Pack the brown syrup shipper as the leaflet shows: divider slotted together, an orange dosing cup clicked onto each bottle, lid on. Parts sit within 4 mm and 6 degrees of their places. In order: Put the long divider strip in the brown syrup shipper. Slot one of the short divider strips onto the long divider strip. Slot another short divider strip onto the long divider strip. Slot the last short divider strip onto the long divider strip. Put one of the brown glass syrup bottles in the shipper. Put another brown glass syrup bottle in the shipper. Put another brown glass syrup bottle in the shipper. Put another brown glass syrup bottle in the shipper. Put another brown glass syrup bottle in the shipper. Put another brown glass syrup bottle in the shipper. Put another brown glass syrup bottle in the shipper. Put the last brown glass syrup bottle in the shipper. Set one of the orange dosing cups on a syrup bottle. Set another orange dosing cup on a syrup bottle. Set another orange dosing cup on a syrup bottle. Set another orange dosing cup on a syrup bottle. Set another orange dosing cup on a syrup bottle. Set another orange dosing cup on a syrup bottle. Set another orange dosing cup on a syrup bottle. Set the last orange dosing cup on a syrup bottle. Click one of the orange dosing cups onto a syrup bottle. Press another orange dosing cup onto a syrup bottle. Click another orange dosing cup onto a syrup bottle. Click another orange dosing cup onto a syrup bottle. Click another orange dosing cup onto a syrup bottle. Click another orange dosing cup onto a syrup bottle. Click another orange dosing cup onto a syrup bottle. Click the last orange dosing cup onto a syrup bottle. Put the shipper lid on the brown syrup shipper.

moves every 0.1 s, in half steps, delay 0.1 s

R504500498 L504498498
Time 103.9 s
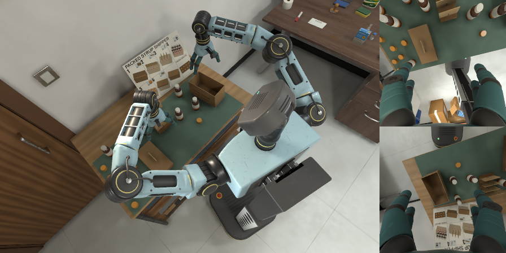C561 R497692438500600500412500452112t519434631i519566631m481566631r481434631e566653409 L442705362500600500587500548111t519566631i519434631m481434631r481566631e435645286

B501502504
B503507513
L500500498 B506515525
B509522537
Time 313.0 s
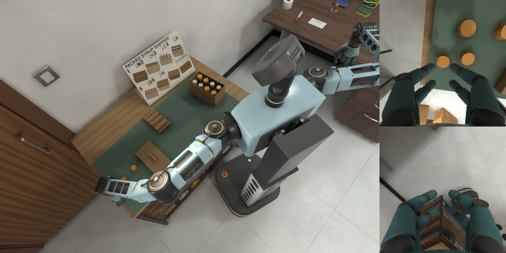C561 R686745466500600500514500401020t519482631i519518631m481518631r481482631e676678392 L383770303500600500558500582025t518520632i519479631m481479631r481521631e453686293

L491548511500500500500
L496538503
L500524500t500494500i500505500m500505500r500494500
L500514498
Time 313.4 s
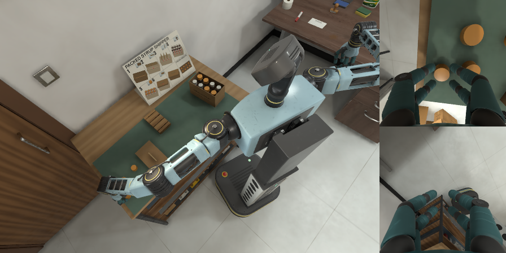C561 R686745466500600500514500401020t519482631i519518631m481518631r481482631e676678392 L380779305501600500558500582025t518520632i519479631m481479631r481521631e448689299

Lt500493500i500505500m500505500r500494500e500510500
Lt500493500i500505500m500506500r500494500
Lt500493500i500505500m500506500r500494500
Lt500499499i500501500m500501500r500494500
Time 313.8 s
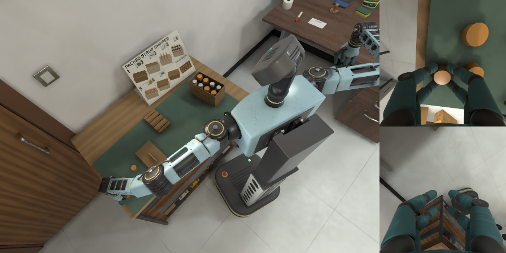C561 R686745466500600500514500401020t519482631i519518631m481518631r481482631e676678392 L380781305500600500558500582013t518513632i519484631m481484631r481515631e448690300

Lt500496498i500505498m500505498r500495498
Lt500493496i500510495m500511495r500491495
Li500510496r500492496
Lt500495498i500507497m500508497r500494497
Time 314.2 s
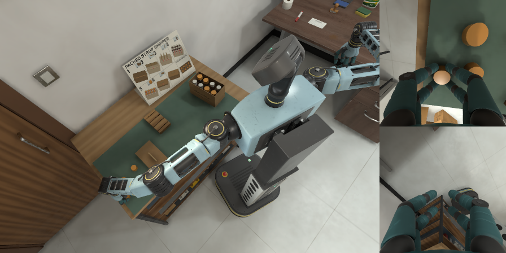C561 R686745466500600500514500401020t519482631i519518631m481518631r481482631e676678392 L380781305500600500558500582010t519511631i519485631m481485631r481512631e448690300

L503486506
L510464515
L524446535r500493497
L543438564t500495498i500508497m500508497r500492497
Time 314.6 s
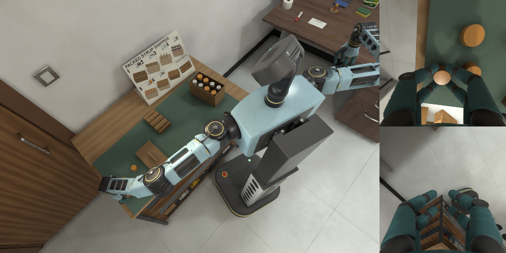C561 R686745466500600500514500401020t519482631i519518631m481518631r481482631e676678392 L381778306500600500558500582009t519511631i519485631m481485631r481513631e449689298

L556442587500502500500t500494498i500509497m500509497
L564450600m500510496r500491496
L568458607500502498500e518488482
L571466609
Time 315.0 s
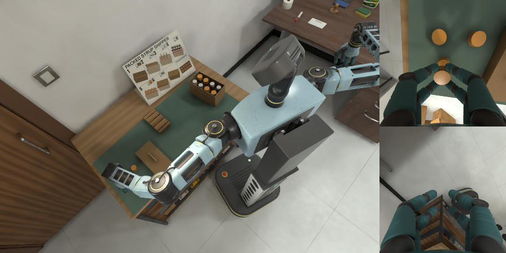C561 R686745466500600500514500401020t519482631i519518631m481518631r481482631e676678392 L390768319499600500558501581009t519511631i519485631m481486631r481513631e455684291

L571470611500502498500
L571472611
L571474611502502498500e489502511
L571476613502502498500e479508520
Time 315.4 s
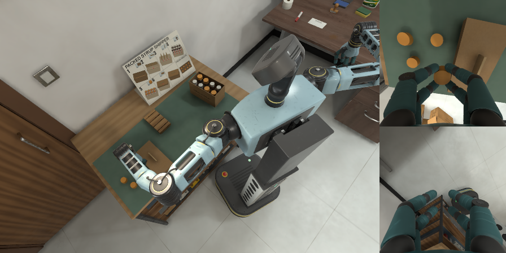C561 R686745466500600500514500401020t519482631i519518631m481518631r481482631e676678392 L402762339499600499559501581009t519511631i519485631m481486631r481512631e456682290

L571478611
L571478613
L571478611500502498500
L573480612
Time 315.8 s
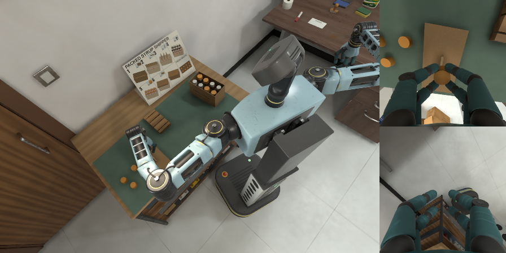C561 R686745466500600500514500401020t519482631i519518631m481518631r481482631e676678392 L415758359499600500560501580009t519511631i519485631m481486631r481512631e452683294

L571482611502502498500
L571482611502502498500
L571482609
L571482609502502498500
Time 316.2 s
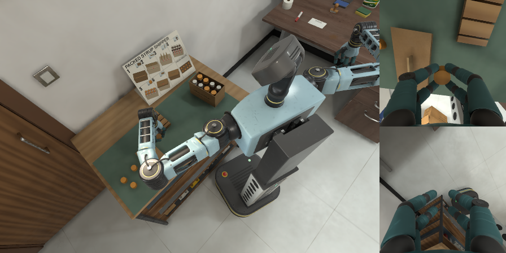C561 R686745466500600500514500401020t519482631i519518631m481518631r481482631e676678392 L428754379500600500561501580009t519511631i519485631m481486631r481512631e443685306

L571482609t499494498i501510497r501491497
L571484609500504500500
L569484611e470506615
L569484609e481502621
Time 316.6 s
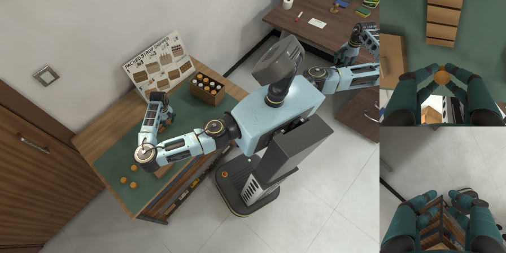C561 R686745466500600500514500401020t519482631i519518631m481518631r481482631e676678392 L443751401500600499562501578009t519511631i519486631m481486631r481513631e435689329

L569482609502502500500
L572482607
L571484609
L571484609
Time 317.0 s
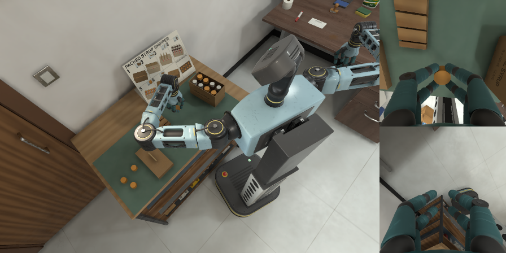C561 R686745467500600500514500401020t519482631i519518631m481518631r481482631e676678392 L455748419500600499563501578009t519511631i519486631m481486631r481513631e434689346

L571486609502502498500
L569486609
L570488607504502500500
L570490607504502500500
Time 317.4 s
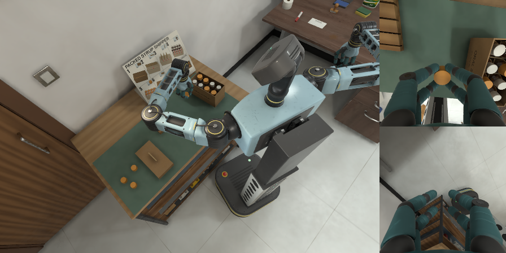C561 R686745467500600500514500401020t519482631i519518631m481518631r481482631e676678391 L468746439501600498563501577009t519511631i519486631m481486631r481513631e440689369

L564492600
L556496589
L542502568504502500500
L529508546
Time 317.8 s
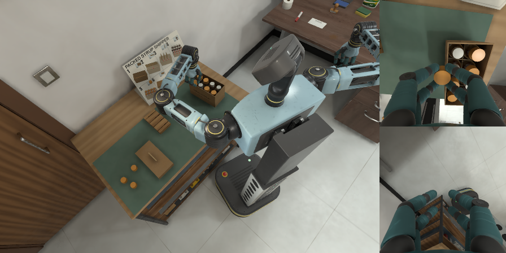C561 R686745467500600500514500401020t519482631i519518631m481518631r481482631e676678391 L481745460500600499564501577009t519511631i519486631m481486631r481513631e455689390

L515508524
L505506509
hold
L498500498
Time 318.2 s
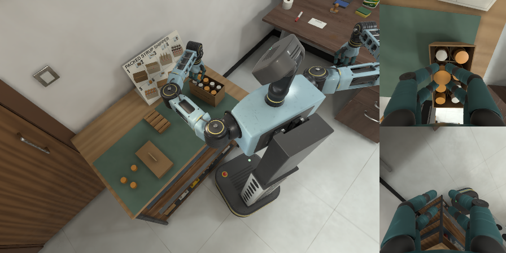C561 R686745466500600500514500401020t519482631i519518631m481518631r481482631e676678391 L485746465500600500565500576009t519511631i519486631m481486631r481513631e458690392

hold
hold
L492502503505500507500
L483508508510500513500
L478514512516502520500
